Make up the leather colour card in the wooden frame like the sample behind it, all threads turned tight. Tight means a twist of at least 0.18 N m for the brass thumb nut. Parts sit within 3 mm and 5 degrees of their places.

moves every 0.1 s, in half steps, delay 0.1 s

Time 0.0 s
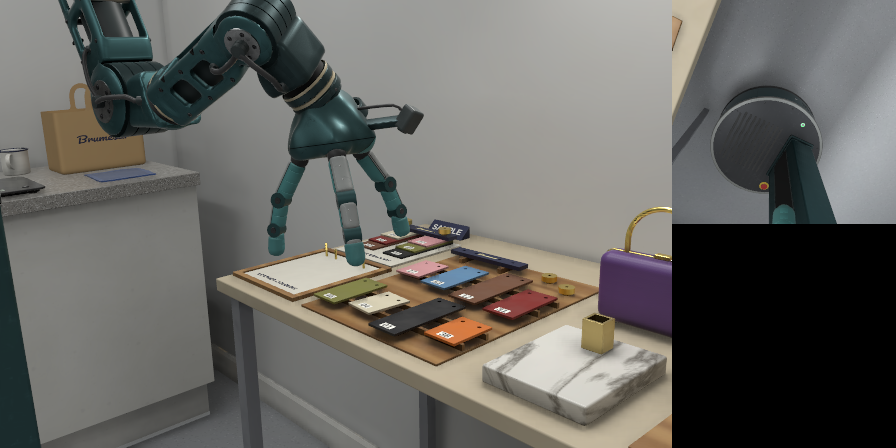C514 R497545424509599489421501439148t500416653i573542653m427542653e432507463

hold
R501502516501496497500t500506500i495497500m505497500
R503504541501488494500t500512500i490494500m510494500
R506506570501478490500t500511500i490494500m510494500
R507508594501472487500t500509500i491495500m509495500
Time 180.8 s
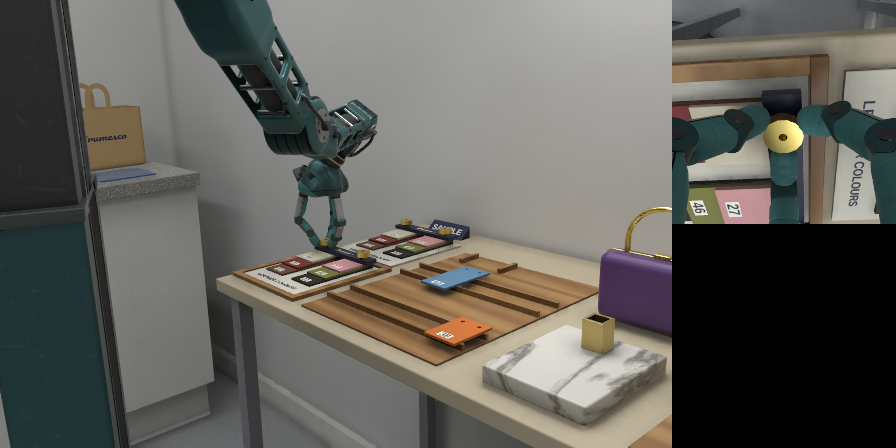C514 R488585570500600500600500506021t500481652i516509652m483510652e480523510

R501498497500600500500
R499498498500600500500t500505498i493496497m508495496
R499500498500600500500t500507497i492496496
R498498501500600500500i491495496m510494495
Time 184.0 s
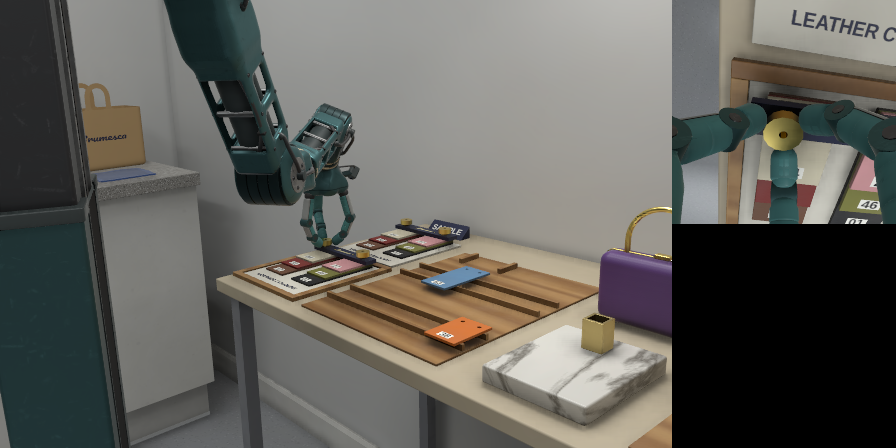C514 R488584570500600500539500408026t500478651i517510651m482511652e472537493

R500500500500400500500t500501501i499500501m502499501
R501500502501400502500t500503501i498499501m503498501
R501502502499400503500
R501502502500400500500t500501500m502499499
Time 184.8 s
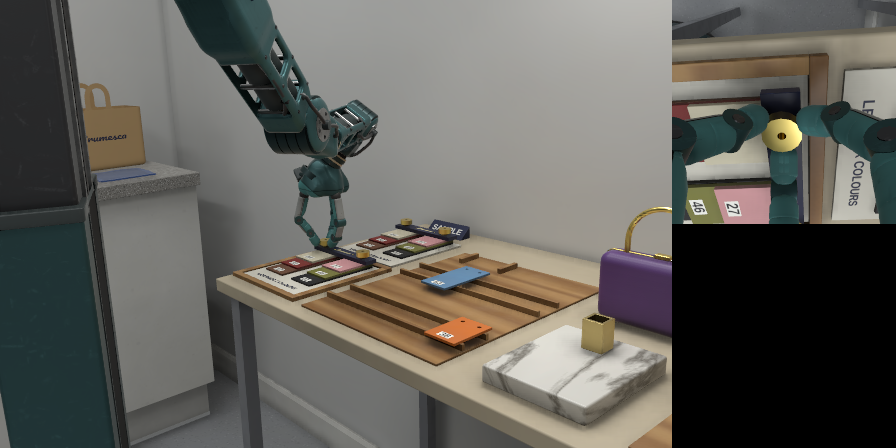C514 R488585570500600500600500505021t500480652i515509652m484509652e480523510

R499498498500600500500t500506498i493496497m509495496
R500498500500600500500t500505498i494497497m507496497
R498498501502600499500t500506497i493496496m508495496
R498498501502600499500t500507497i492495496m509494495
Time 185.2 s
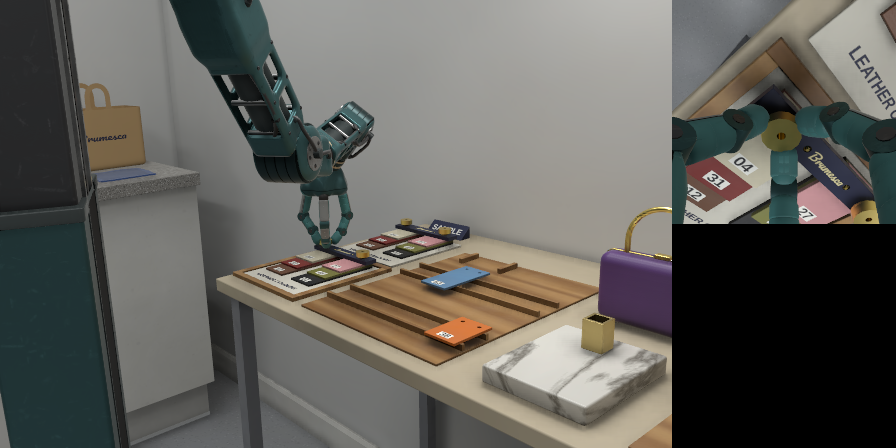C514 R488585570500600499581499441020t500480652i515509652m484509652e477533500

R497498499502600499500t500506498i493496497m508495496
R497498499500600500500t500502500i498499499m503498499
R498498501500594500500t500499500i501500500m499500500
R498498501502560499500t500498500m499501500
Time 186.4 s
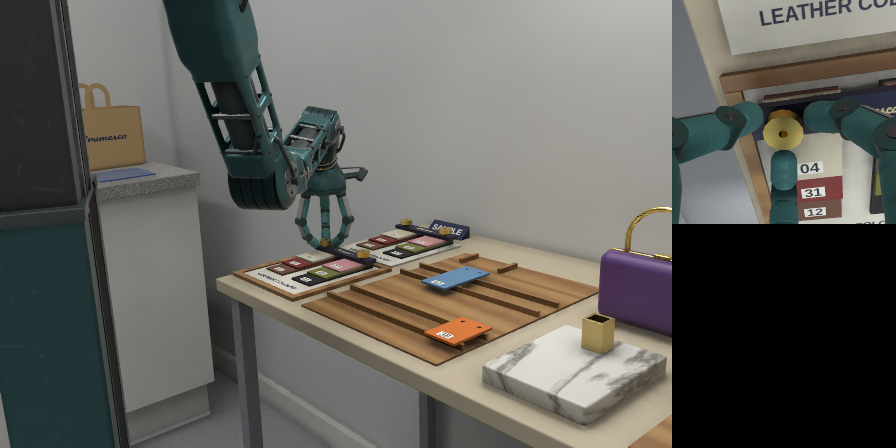C514 R488585570500600500505500400032t500476652i521512652m479512652e468539491

R501498502500400500500
R501498502500400500500
R501498502501400502500i501500500
R500500500501400502500t500504500i496498500m504497500
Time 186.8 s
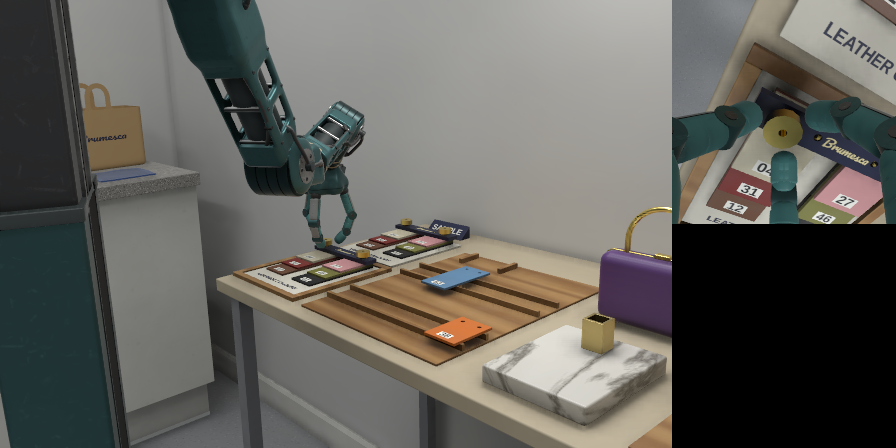C514 R488584570500600499569499428033t500475652i521512652m478513652e474535496

R501502502500400500500
R501502502500402500500t500504500i496497500m504497500
R499502503500402500500t500501500i498499499m502499499
Rt500504498i494497497m506497497
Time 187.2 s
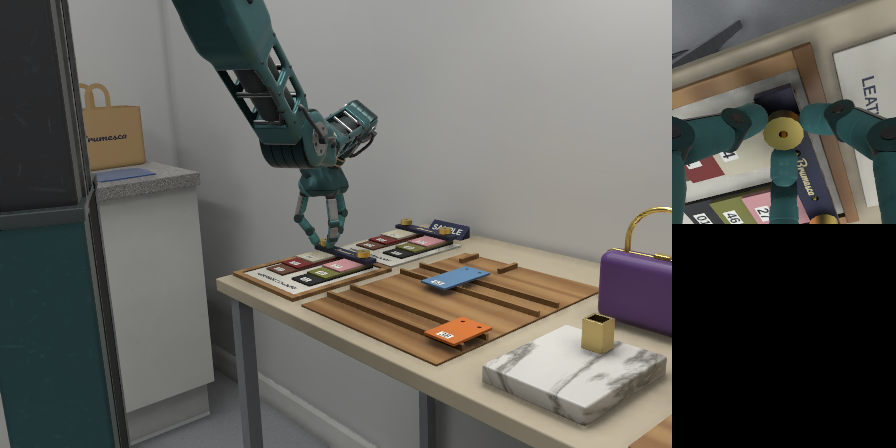C514 R488585570500600500600500491024t500479652i517510652m482510653e479527506

R500500500500520500500t500508497i490494495m510494495
R501500497500578500500i491495496
R501498497500598500500t500504499i494497498m507496497
R499498498500600500500t500505498i493496497m507496497
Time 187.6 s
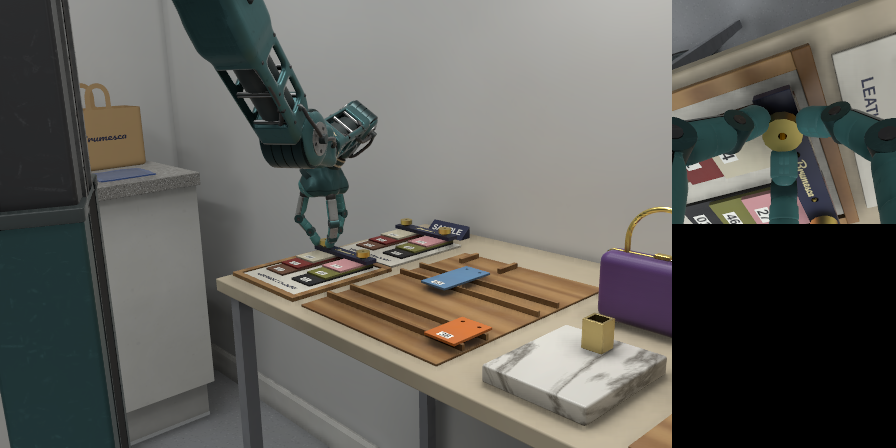C514 R488585570500600500596499473020t500481652i516509651m484509651e479527506

R500500500500600500500t500506497i492495496m508495496
R498500501500600500500t500507497i491495496m510494496
R499498498502600499500m510494495
R499498498502600499500t500503499i496497498m505497498
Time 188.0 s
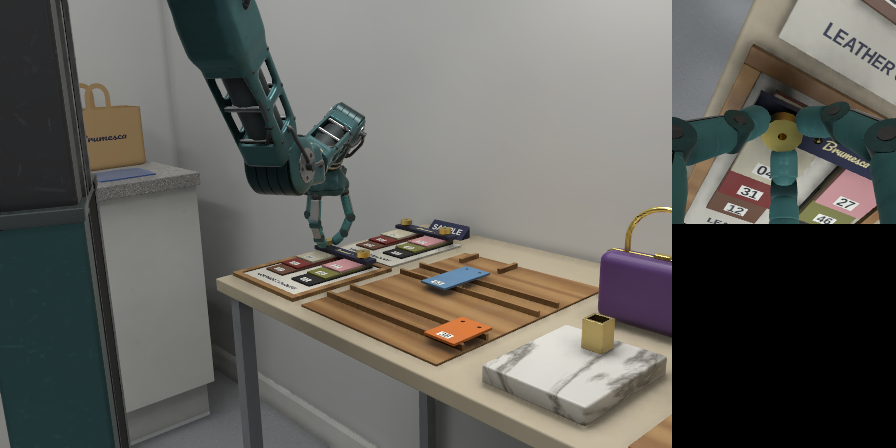C514 R488585570500600499554499416020t500481651i515509651m484509652e474535496

R497500499500600500500t500501500i500500499m499500500
R498498501500556500500t500499500i501500500m499501500
R498498501500480500500t500498500i501501500m498501500
R500498500500422500500t500498500i501501500
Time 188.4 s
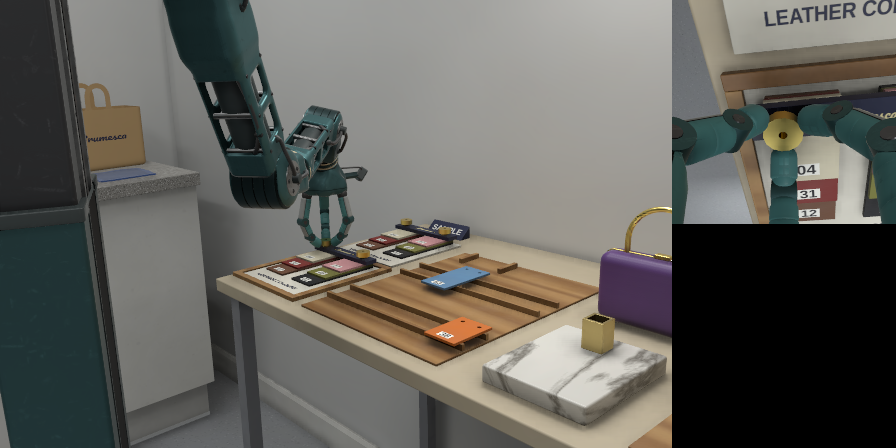C514 R488585570500600499507499400023t500480652i517510652m482510652e469539491

R500498500501402502500t500497500i502501500m498501500
R500498500501400502500m498501500
R500498500500400500500t500498500i503502500m497501500
R501500502500400500500t500504500i497498500m503498500
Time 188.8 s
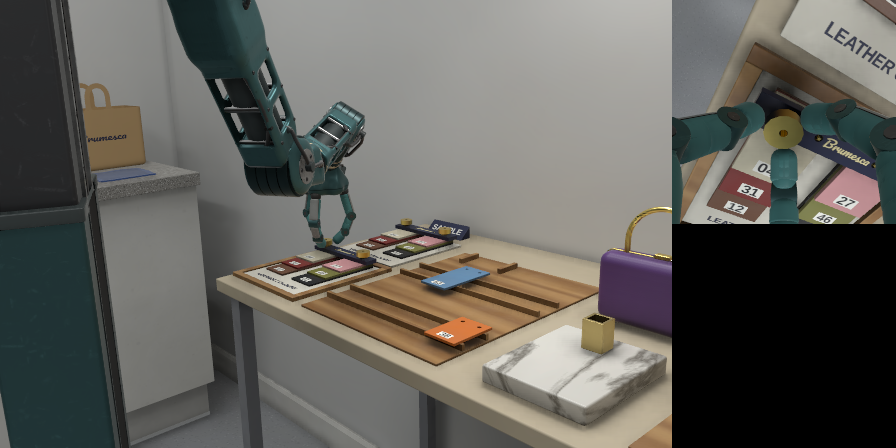C514 R488584570500600500569500428028t500477652i519511652m481511652e474536496

R501502502501400502500
R501502502501402502500
R500502500500402500500i498499499m502499499
R500500500500444500500t500504498i495497497m506497497
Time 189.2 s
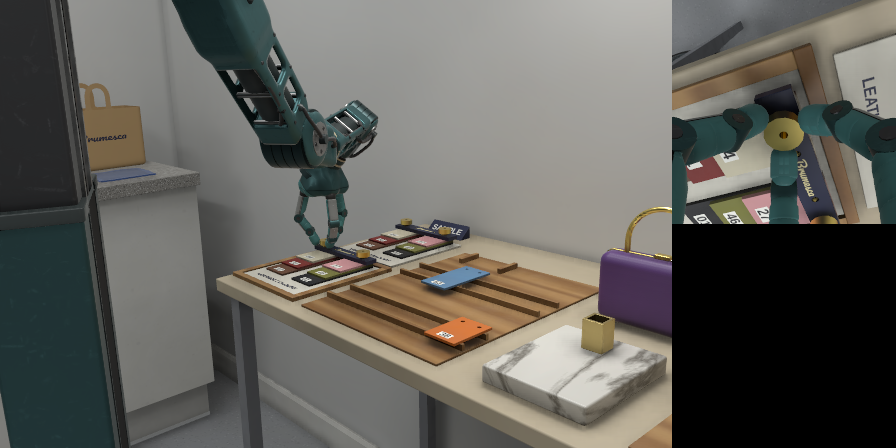C514 R488585570500600500600500491023t500480652i517510652m483510652e479527506

R498500501498520501500t500507497i491495495m510494495
R500500500500578500500t500506497i493496496m508496496
R500498500500598500500t500504498i496497498m506497497
R500498500500600500500
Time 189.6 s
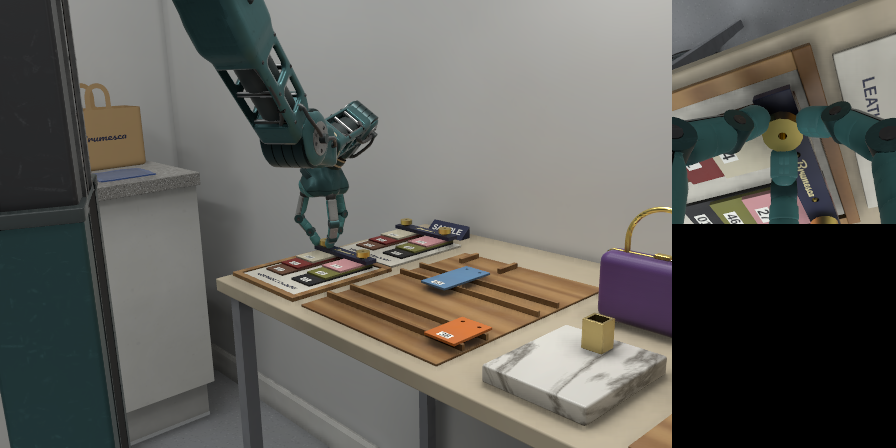C514 R488585570500600500596500473020t500481652i516509651m484509651e479527506

R500498500500600500500t500505498i494497498m506496497
R499498498502600499500i493496497m507496497
R499498498502598499500t500507497i492495496m508495496
R499498498500598500500t500503499i496498498m504497498
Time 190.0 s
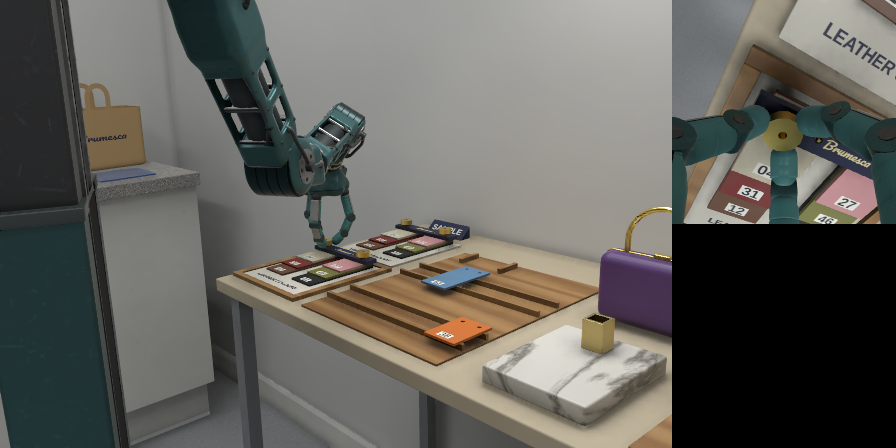C514 R488585570500600500554500416021t500481652i516509651m484509651e474536496

R497500499500600500500t500500499i501500500m499500500
R498498501500558500500t500499500i501501500
R498496501500480500500t500498500i502501500m499501500
R500498500500422500500t500498500i502501500m498501500
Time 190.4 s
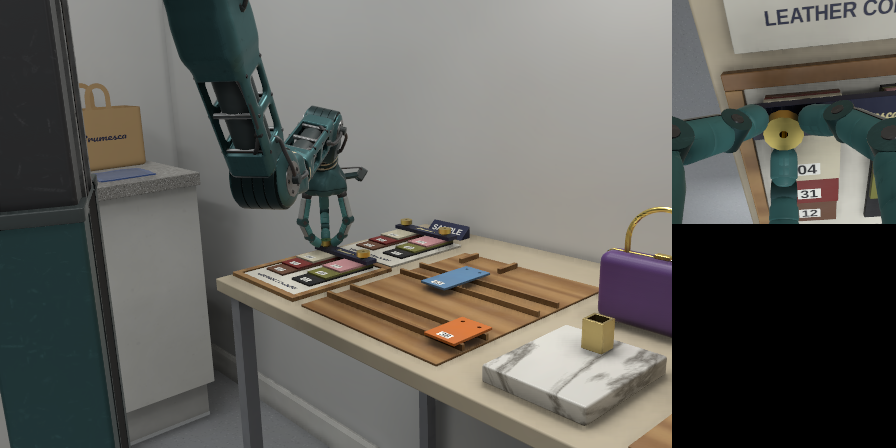C514 R488584570500600500507500400024t500480651i517510652m483510652e469539491

R502500499500402500500t500497500m498501500
R501498502500400500500m498501500
R501498502500400500500i502501500m498501500
R500500500501400502500t500503501i497498501m503498501
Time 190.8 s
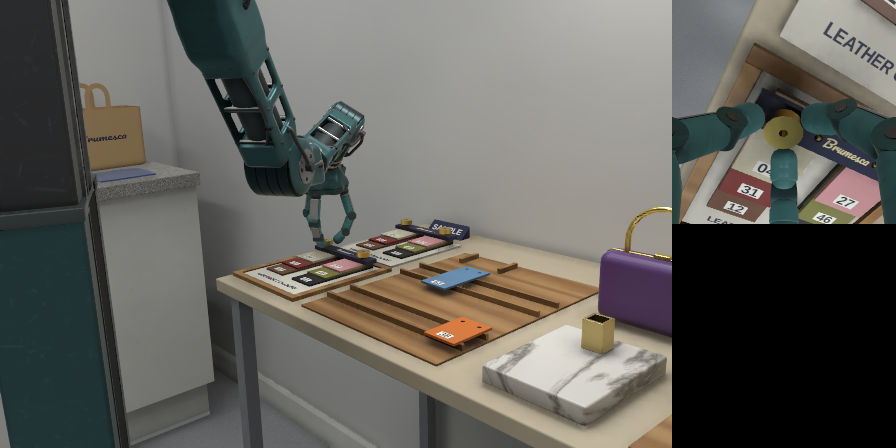C514 R488584570501600500569499428028t500477652i519511652m481511652e474535496

R500502500501400502500t500503501i497498501m503498501
R501502502500400500500t500504500
R499502503500400500500t500501500i498499499m502499499
R498500501498444501500t500504498i494497497m506497497
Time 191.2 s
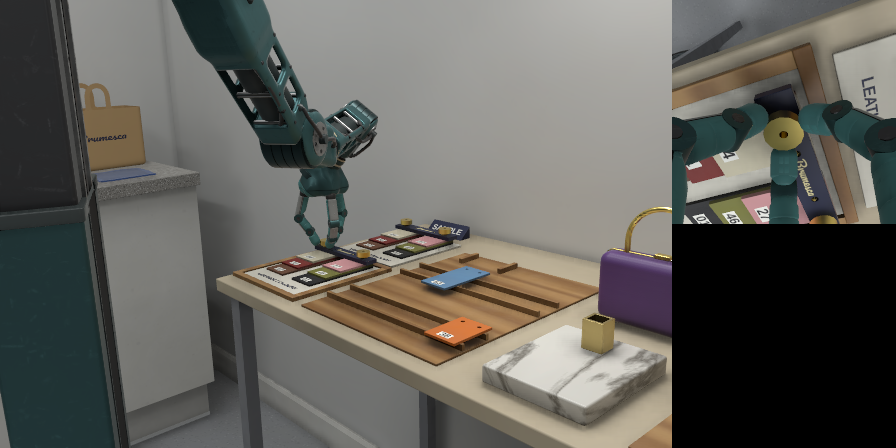C514 R488585570500600500600500492023t500479652i517510653m483510653e479527506

R500500500498520501500t500507497i491495495m510494495
R500500500500578500500t500505497m509495495
R499498498502598499500
R499498498502602499500
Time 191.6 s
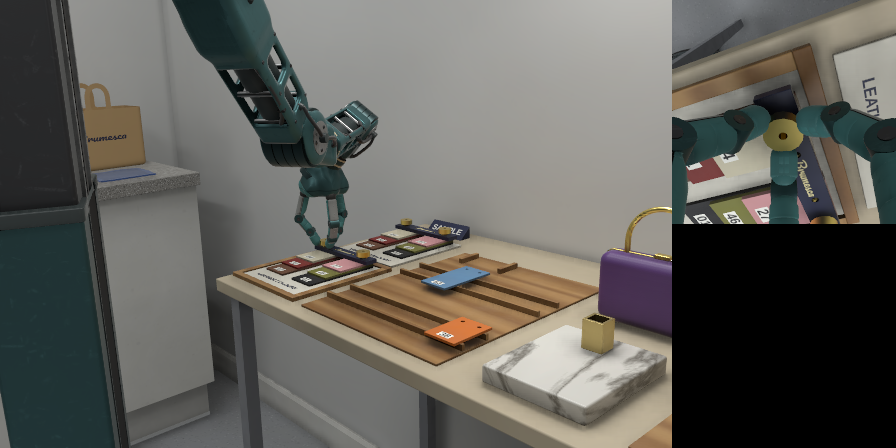C514 R488585570500600499596500473021t500481651i516509652m484509652e479526507

R500498500500600500500t500505498
R500498500500600500500t500506498i492495496m509495496
R500498500500600500500
R499498498502600499500t500503499i496498498m505497498
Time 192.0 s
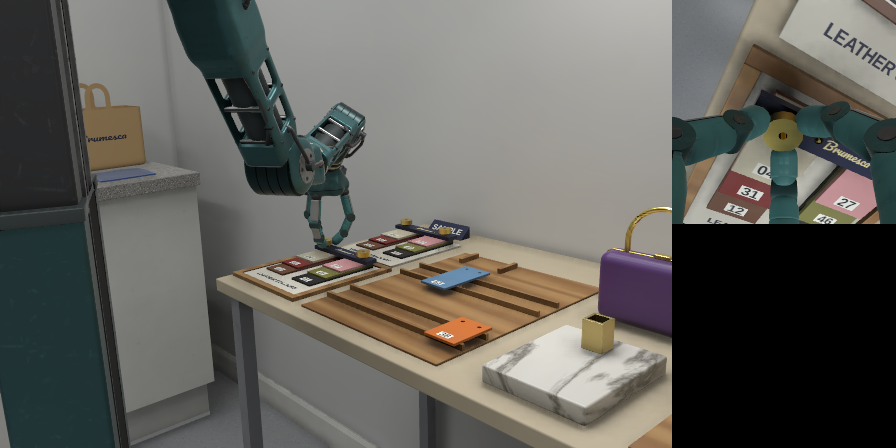C514 R488585570500600499554499416020t500481651i515509652m484509652e474535496

R499500498502598499500t500500499i501500500m501500500
R499500498502578499500t500499500m499500500
R498498501500540500500t500498500i501501500m499501500
Rt500498500i502501500m498501499
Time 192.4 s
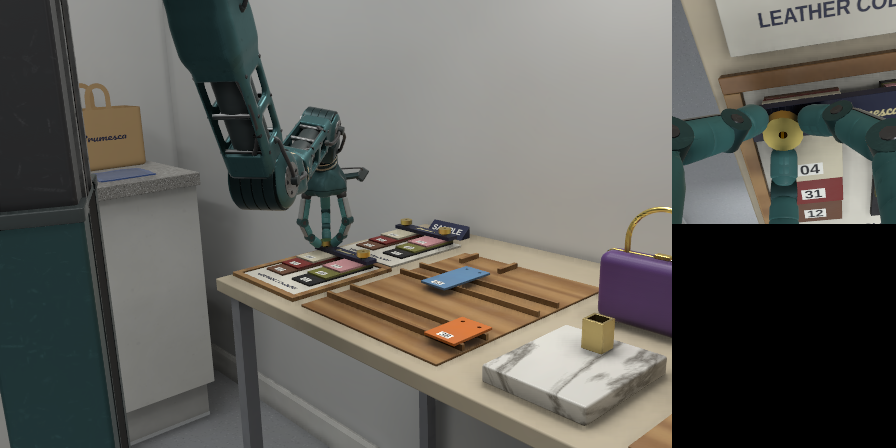C514 R488585570500600500496500400023t500479651i517510652m483510652e468539490

Rt500497500
R499502498500500500500t500499500i501501500m498501500
Rt500499500i503501500m497501500
Rt500499500
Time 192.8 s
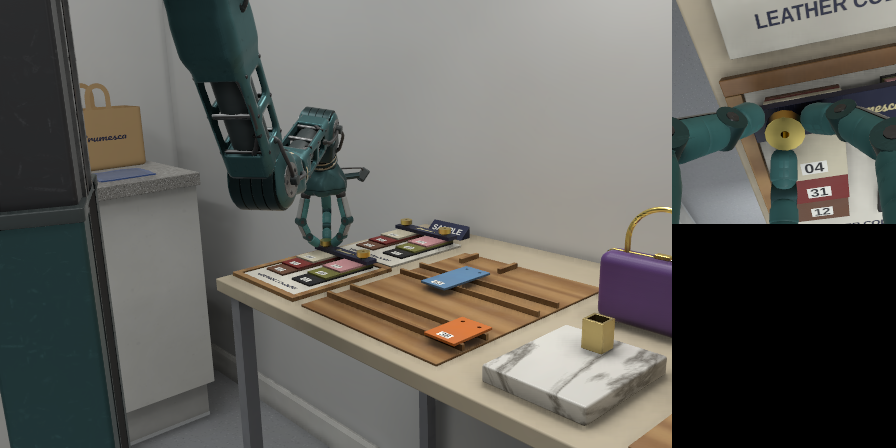C514 R488585570500600500495500400028t500477651i519511652m481511652e468539490

Rt500498501m498501501
R502500499500494500500i502501501
R502498499500460500500
R502496499498424501500
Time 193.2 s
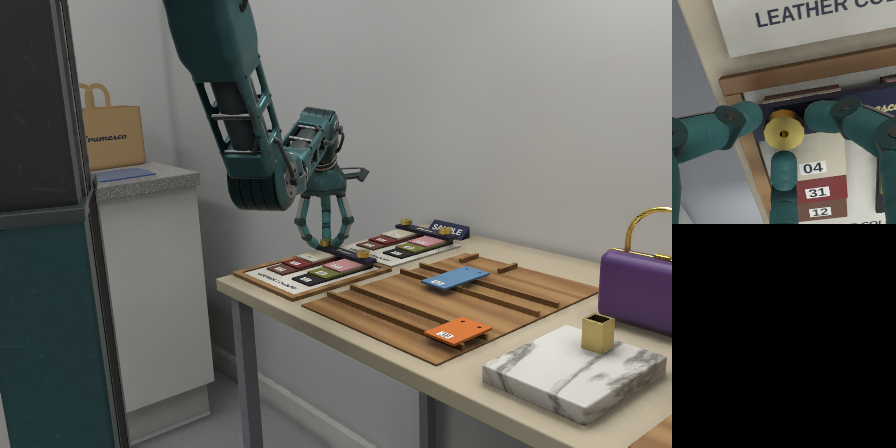C514 R488585570500600500499500400033t500475652i521512652m478512653e468540490

R501496502500404500500
R501498502500400500500
R501500502500400500500
R501498502501400502500t500503500i497498500m503498500
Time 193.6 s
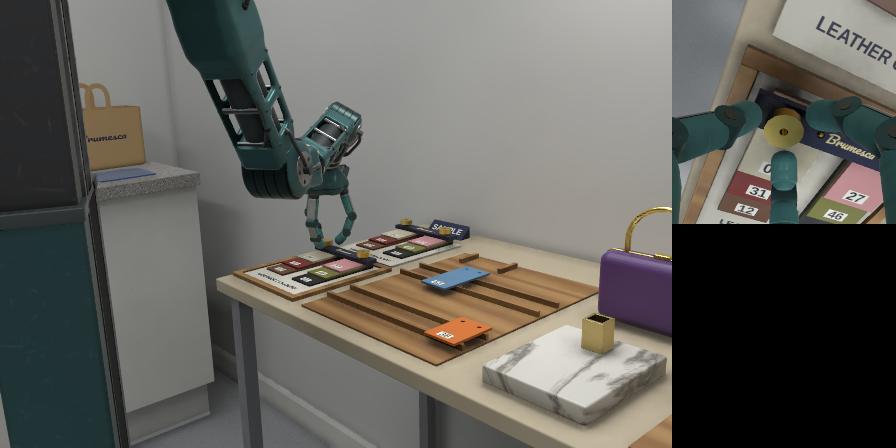C514 R488584570500600499562499422033t500475652i522513653m478512653e473536495

R501500502501400502500t500505500i495497500m505497500
R501502502500400500500t500505500i495497500m505497500
R501502502500400500500t500501500i497498499m503499499
R498500501500414500500t500504498i493496497m506496497
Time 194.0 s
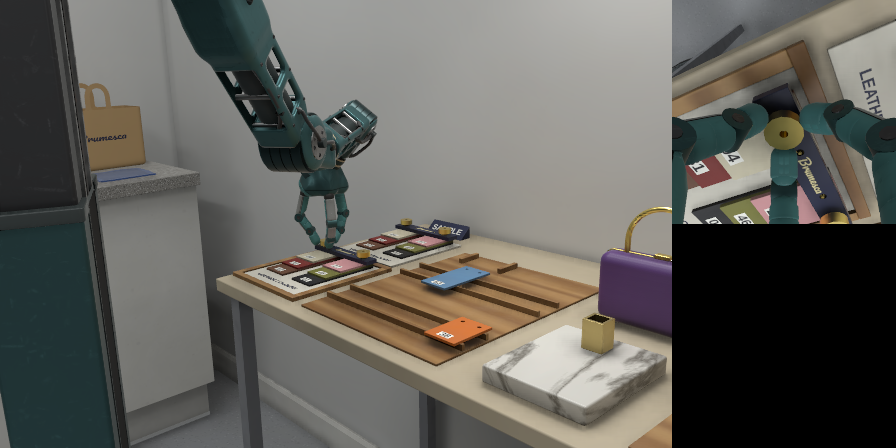C514 R488585570500600500598500483024t500479653i517510653m483510653e479528505

R498500501500482500500t500508497i490494495m510494495
R500500500500554500500t500508496i489494494m511494494
R500500500500592500500t500507497
R500498500500600500500
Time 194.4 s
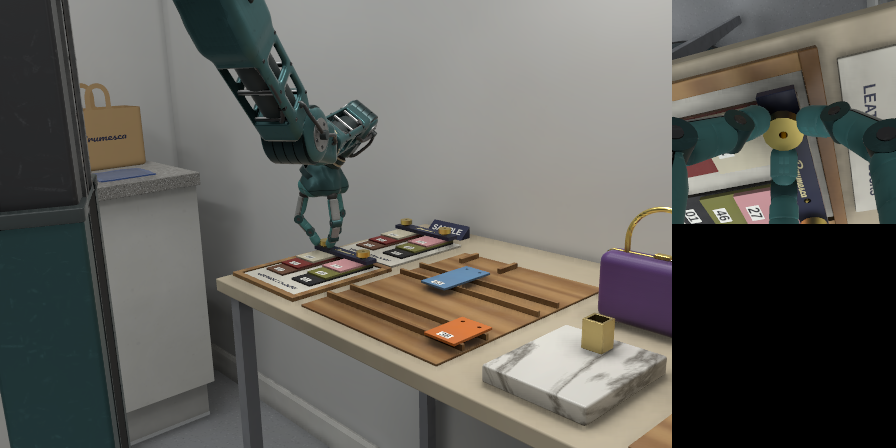C514 R488585570500600500598500482020t500481651i516509652m484509652e480525508

R500498500500600500500m510494495
R500500500502600499500
R499500498502600499500
R499498498500600500500t500505498i493496497m508496497
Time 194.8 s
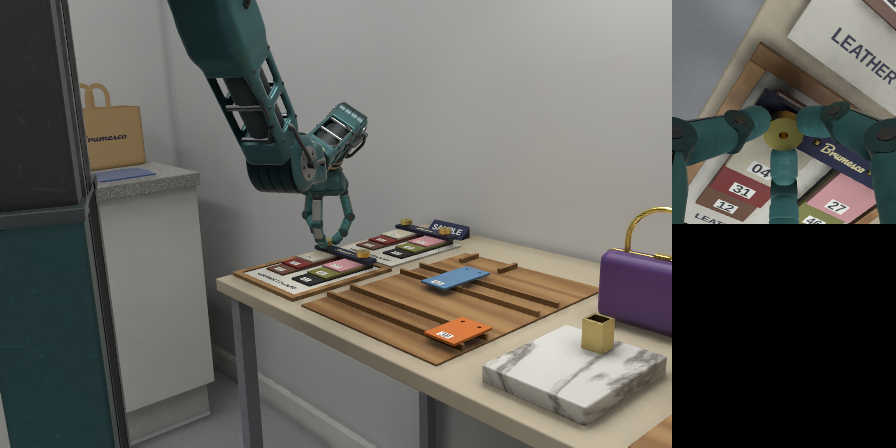C514 R488585570500600499562499421020t500481651i515509652m484509652e475535497

R499498498500600500500t500502499i497499499m503499499
R500498500502586499500t500499500i501500500m499500500
R500498500502520499500t500499500m499501500
R500498500500446500500t500498500i501501500m499501500
